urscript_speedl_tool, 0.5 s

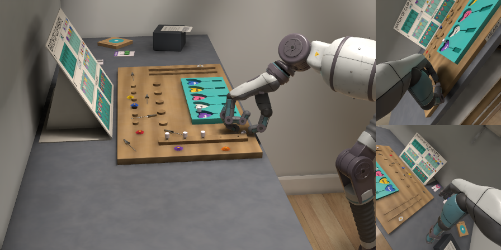R -13 413 2168, 0 100 0, -88 0 -47, 119, tips 21 -14 152, 30 130 154, 6 130 155. L 142 670 1496, -10 95 -30, 98 5 -17, 9, tips 24 -37 133, 26 -78 136, 9 -54 93. Camera 696, 0 40 92, 100 0 0

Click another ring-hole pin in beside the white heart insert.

speedl(in_tool([0.000, 0.000, 0.000, 0.00, 0.00, 0.00]), a=5) # right
rq_move(0) # right
set_thumb([0.000, 0.000, 0.000]) # right
set_index([0.000, 0.000, 0.000]) # right
set_middle([0.000, 0.000, 0.000]) # right
speedl(in_tool([0.001, 0.001, 0.004, 0.00, 0.00, 0.00]), a=5) # left
rq_move(252) # left
set_thumb([0.000, -0.010, 0.000]) # left
set_index([0.002, 0.009, 0.000]) # left
set_middle([0.000, 0.000, 0.000]) # left
